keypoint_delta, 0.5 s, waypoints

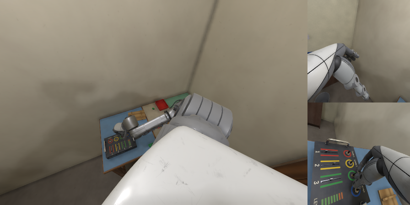R -248 749 350, 0 100 0, -96 0 28, 2, tips 18 38 123, 19 63 124, 7 49 68, -11 47 60. L -417 66 -308, -13 67 73, 99 11 7, 104, tips 9 10 133, 25 -112 135, 7 -113 135, -11 -113 131. Base. Head -58 47. Camera 822, 0 74 68, 100 0 0

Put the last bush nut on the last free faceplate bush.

R500512499495500501504500499t501507497i501493497m500499500r500500500 L500500500 B500500500
